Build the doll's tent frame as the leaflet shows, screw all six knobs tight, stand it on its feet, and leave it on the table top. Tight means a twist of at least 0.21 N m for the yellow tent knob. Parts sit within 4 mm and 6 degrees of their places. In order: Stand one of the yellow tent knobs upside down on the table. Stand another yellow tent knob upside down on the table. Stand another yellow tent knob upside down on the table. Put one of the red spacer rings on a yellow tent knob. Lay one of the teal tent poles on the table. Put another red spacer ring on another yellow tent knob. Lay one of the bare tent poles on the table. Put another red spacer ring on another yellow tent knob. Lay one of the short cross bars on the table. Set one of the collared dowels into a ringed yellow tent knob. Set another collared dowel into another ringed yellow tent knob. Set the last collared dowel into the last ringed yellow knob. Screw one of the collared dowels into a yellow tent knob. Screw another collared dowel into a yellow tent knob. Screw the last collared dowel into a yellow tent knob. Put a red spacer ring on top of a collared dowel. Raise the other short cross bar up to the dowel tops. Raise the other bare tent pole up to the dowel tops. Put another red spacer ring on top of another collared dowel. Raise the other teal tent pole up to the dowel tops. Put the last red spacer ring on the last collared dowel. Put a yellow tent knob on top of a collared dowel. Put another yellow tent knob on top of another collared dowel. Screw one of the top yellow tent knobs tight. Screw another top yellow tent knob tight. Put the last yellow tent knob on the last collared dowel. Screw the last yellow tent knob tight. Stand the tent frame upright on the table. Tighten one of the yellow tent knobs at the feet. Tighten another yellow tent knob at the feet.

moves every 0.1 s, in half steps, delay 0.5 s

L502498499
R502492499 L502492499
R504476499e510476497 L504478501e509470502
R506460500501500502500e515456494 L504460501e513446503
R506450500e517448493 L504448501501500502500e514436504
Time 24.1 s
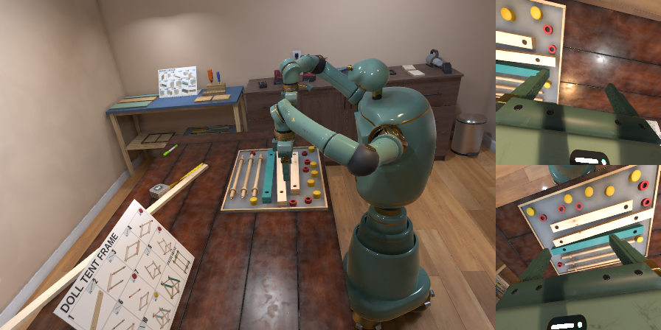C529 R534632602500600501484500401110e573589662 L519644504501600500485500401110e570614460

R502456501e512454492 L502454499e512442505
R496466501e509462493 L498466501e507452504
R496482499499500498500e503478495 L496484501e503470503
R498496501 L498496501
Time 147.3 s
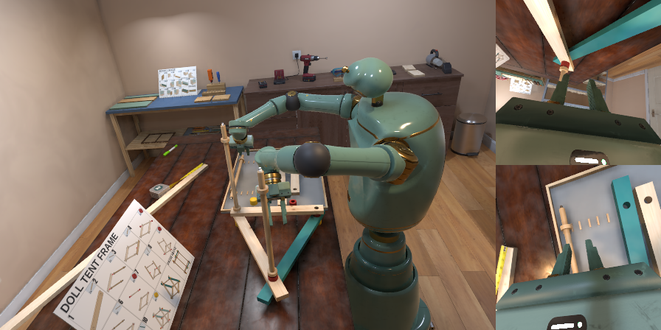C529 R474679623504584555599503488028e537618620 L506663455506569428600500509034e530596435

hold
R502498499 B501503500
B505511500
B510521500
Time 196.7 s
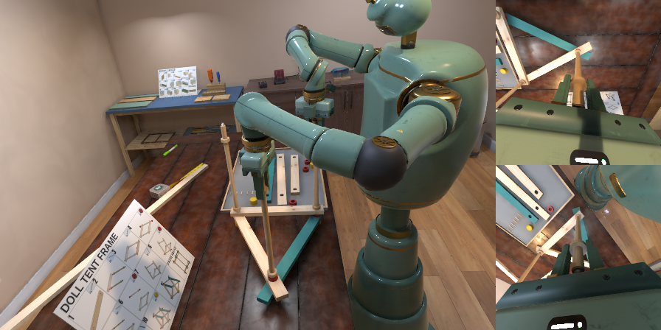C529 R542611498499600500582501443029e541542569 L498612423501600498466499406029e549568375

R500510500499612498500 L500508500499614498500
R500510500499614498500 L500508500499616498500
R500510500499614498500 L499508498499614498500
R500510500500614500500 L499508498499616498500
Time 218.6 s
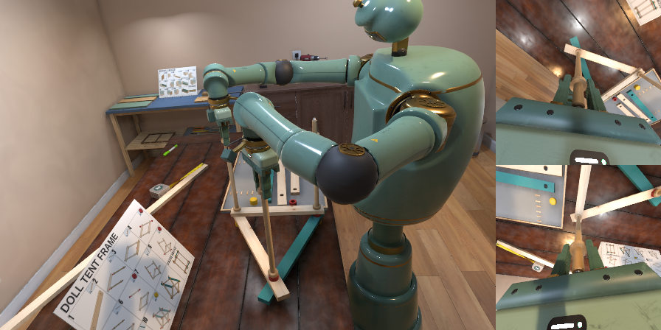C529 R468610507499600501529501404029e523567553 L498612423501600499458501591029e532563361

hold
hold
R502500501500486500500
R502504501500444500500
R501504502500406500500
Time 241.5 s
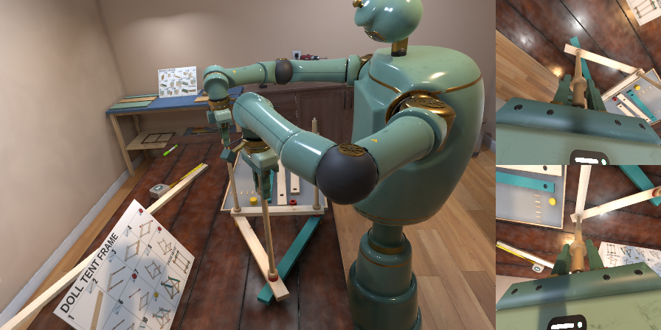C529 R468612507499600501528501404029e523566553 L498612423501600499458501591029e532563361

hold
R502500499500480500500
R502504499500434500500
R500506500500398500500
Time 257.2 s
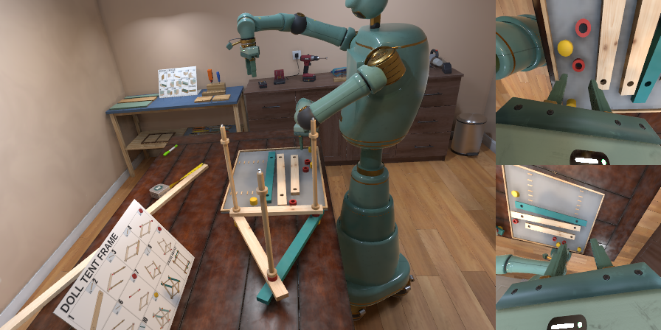C529 R493587634500600501462499593046e553541672 L551684616500600498407500536041e546612547

L500516492
L498530484501498502500
L498534486
L498530494
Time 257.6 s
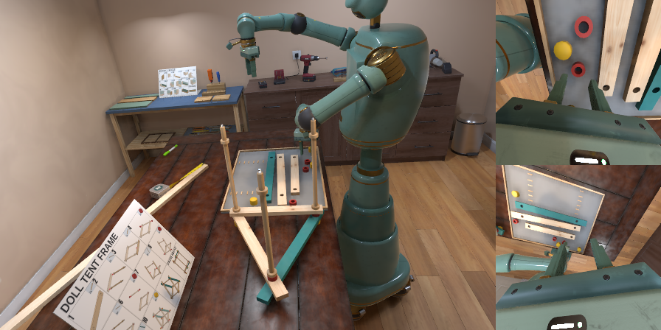C529 R493586634500600501462499593046e553541672 L551689616500600498407501536041e546613548

L500528500
L501524502
L502516499
hold
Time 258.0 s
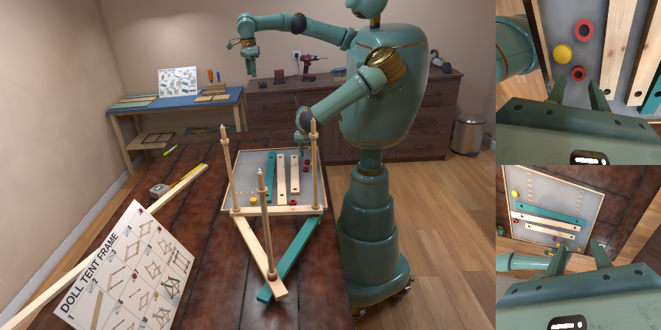C529 R493587634500600501462499593046e553541672 L551693613499600499407500535041e548615546

L500500500
L500498500500500500460
hold
hold
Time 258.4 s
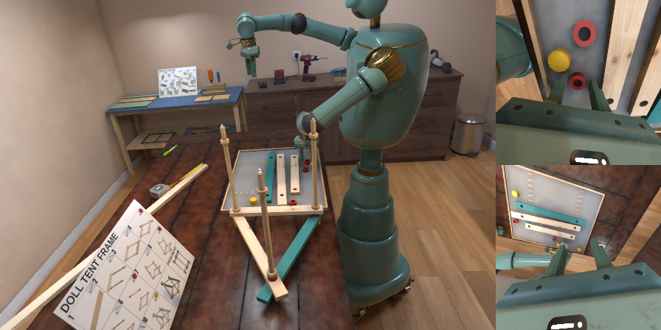C529 R493586634500600501462499593046e553541672 L551699613499600498407500535041e550618547

L500500500
hold
hold
hold
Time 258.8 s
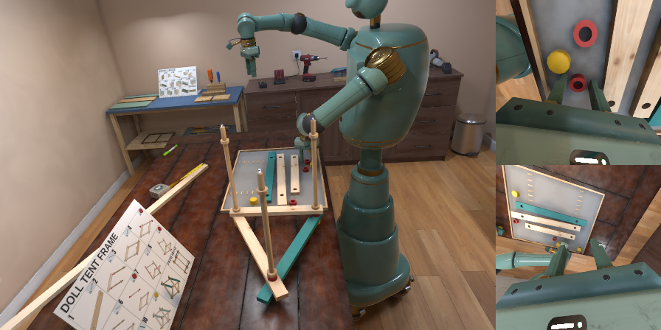C529 R493586634500600501462499593046e553541672 L551699613499600499407500536039e550618547

L502466501
L502428499
L500398500
L499382498
L502370499
L502368499
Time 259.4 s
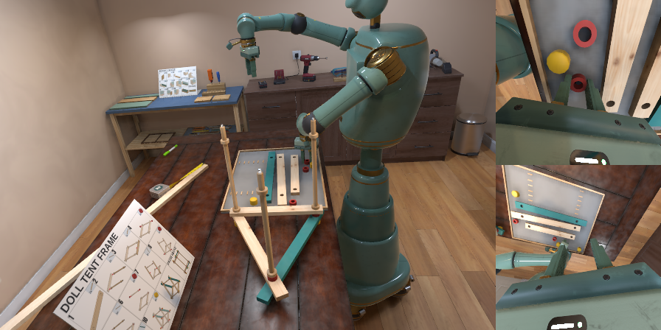C529 R493586634500600501462499593046e553541672 L551699613499600499407500535027e550618547

L502366499
R503504497500498500503 L501368498
R513526486500490500500 L501368498
R524552475500482500500 L502366499
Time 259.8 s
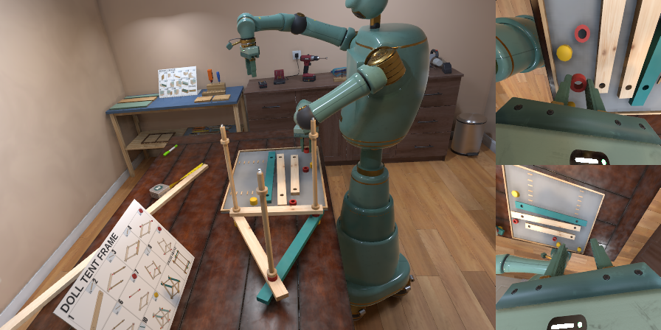C529 R493586634500600501462499593046e553541672 L550679613499600499406499535027e543608544

R535576463500474500500 L502368499
R543596455500468500500 L502366499
R546602450500464500500 L502368499
R546602450498464501500 L502368499
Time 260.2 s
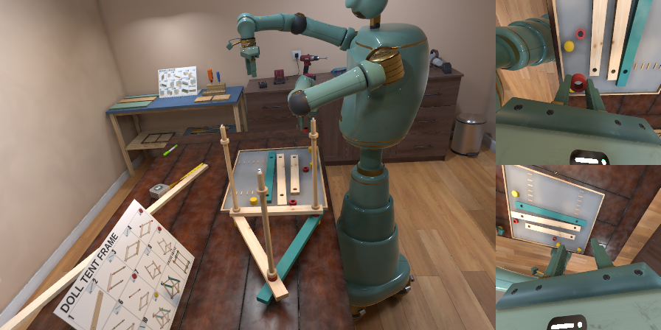C529 R493587634500600501462499592049e553541673 L550652614499600499406499535027e537593544

R544602450498464501500 L502370499
R546604450499464498500 L502372499
R546602450499464498500 L502390499
R546602450498464501500 L502414499
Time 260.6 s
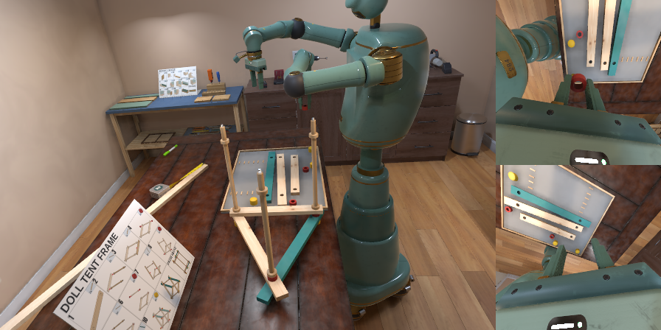C529 R500602626500600502446498584049e551548676 L550624614499600499406499535027e534575544

R546604450498464501500 L502450499
R547602452500466500500
R546604450500466500500
R544602450498464501500
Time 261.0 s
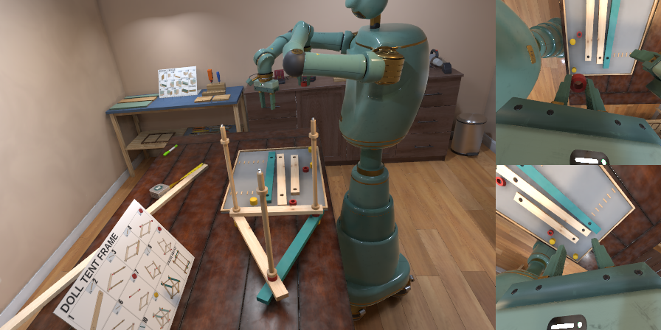C529 R509625616500600502425499566049e549559675 L550596614499600499406500534027e536556546

R544604450498464501500
R543602453498466501500
R535596461500472500500
R526592474500480500500
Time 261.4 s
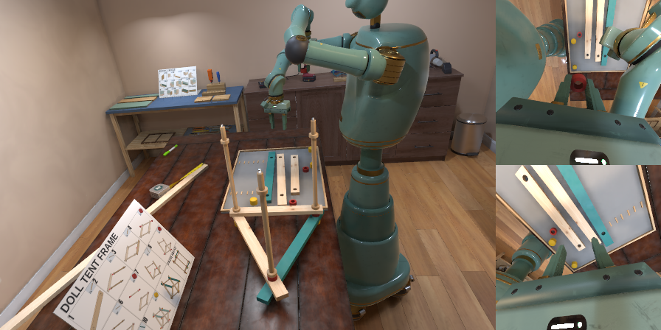C529 R519647605500600501410499544049e547572668 L550584614499600499406500534027e538548546

R513580486499490502500
R503566497
R501536502
hold
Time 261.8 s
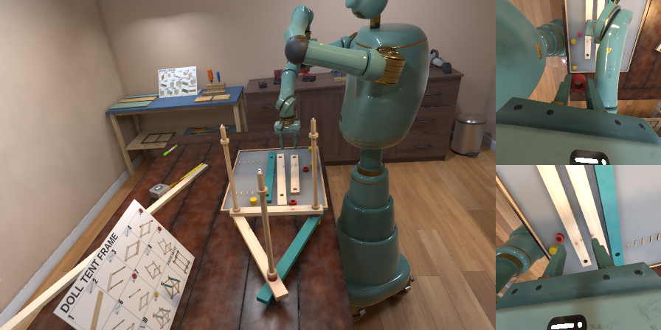C529 R529669594500600501402500519049e548586658 L550585614499600499406500534027e538548546

hold
hold
hold
hold
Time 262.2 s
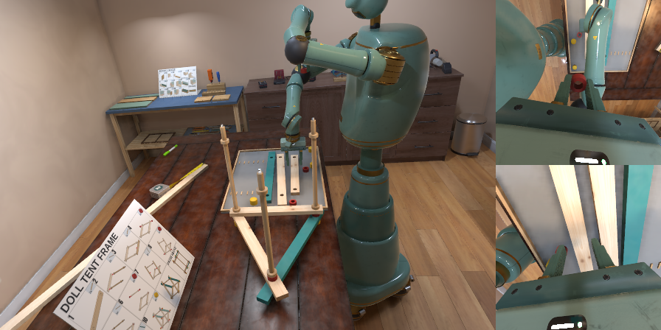C529 R532687590500600501400500509049e552597651 L550585614499600499406500534027e538548546

R500516500
R500530500
R500534500
R500530500
R502528499
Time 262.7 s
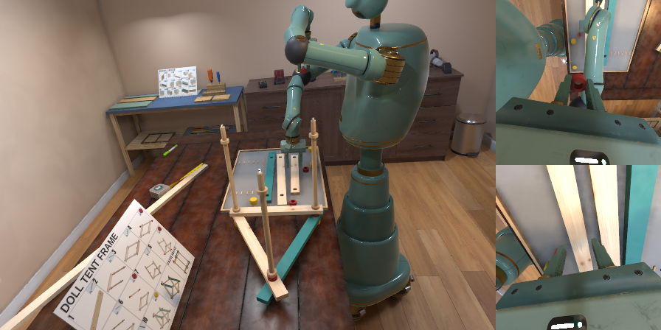C529 R532688591499600500400499510049e553598651 L550585614499600499406500534027e538548546

R502526499500500500500
R500516500
hold
hold
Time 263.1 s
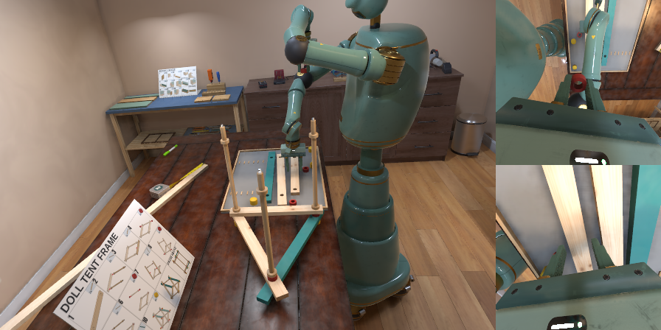C529 R532694591500600501400500510049e554602649 L550585614499600499406500534027e538548546

R501498502500500500460
R501498502500500500460
R502498499500500500460
R502500499500500500490
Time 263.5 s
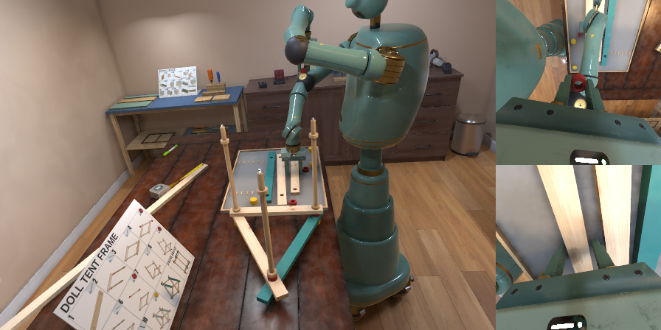C529 R532699591500600501400500510049e556605647 L550585614499600499406500534027e538548546

R502500499500500500490
R500498500500500500490
hold
hold
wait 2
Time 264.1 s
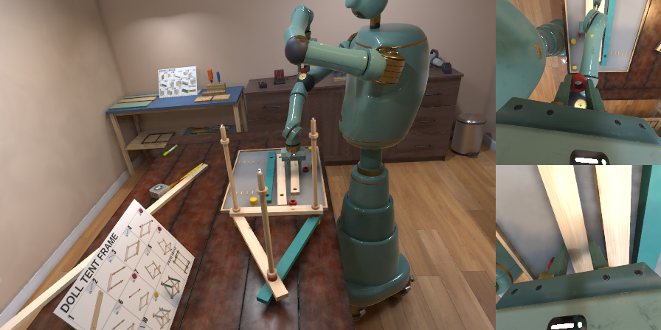C529 R532698591500600501400500510037e556605647 L550585614499600499406500534027e538548546

R502466499 L486498473
R500430500e477460527 L471498440500498500500
R496398501500494500500 L456496409
R493380504500484500500 L447496392499498498500
R487370512502466499500 L443494387498496501500
R481372520501448498500 L444496389498496501500
R477372523501440498500 L443494387
R475372524499438498500 L441494386498498501500
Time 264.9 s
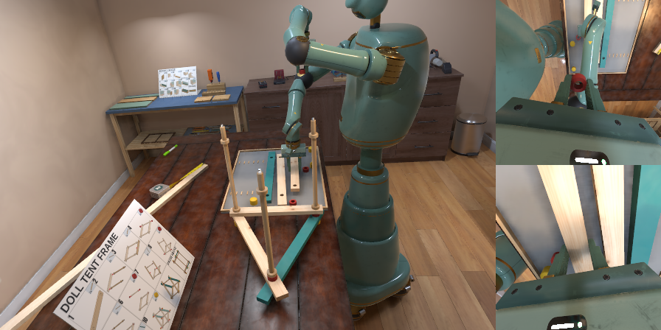C529 R532692591499600500400499510037e554601650 L547584608499600499406500534027e538548540

R477370523502438499500 L441494386498496501500
R477370523502436499500 L443496385
R477372523501438498500 L443494387498498501500
R475370524499438498500 L441494386496496501500
